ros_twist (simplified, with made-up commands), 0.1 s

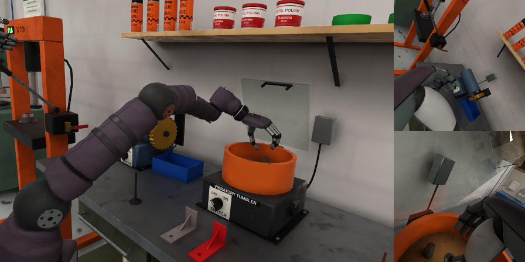R 482 -832 259, 8 -36 -93, -35 -88 31, 43, tips 15 12 139, 21 71 140, 4 69 140, -12 71 136, -27 73 121. L 374 25 603, 27 -92 -29, -87 -36 34, 114, tips 15 24 137, 21 -109 141, 4 -109 141, -13 -110 136, -28 -111 118. Camera -522 -483 547, 97 -8 -24, -6 -100 7

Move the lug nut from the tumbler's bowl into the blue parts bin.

right_twist: {linear: {x: 0.060, y: -0.047, z: -0.129}, angular: {x: 0.00, y: 0.00, z: 0.00}}
right_gripper: {position: 0.039}
right_thumb: {thumb_x: 0.001, thumb_y: 0.014, thumb_z: 0.000}
right_index: {index_x: 0.000, index_y: 0.000, index_z: 0.000}
right_middle: {middle_x: 0.000, middle_y: 0.000, middle_z: 0.000}
right_ring: {ring_x: 0.000, ring_y: -0.011, ring_z: 0.000}
right_little: {little_x: 0.000, little_y: 0.000, little_z: 0.000}
left_twist: {linear: {x: 0.003, y: -0.003, z: -0.001}, angular: {x: 0.00, y: 0.00, z: 0.00}}
left_gripper: {position: 0.114}
left_thumb: {thumb_x: 0.000, thumb_y: 0.000, thumb_z: 0.000}
left_index: {index_x: 0.000, index_y: 0.000, index_z: 0.000}
left_middle: {middle_x: 0.000, middle_y: 0.000, middle_z: 0.000}
left_ring: {ring_x: 0.000, ring_y: 0.000, ring_z: 0.000}
left_little: {little_x: 0.000, little_y: 0.000, little_z: 0.000}
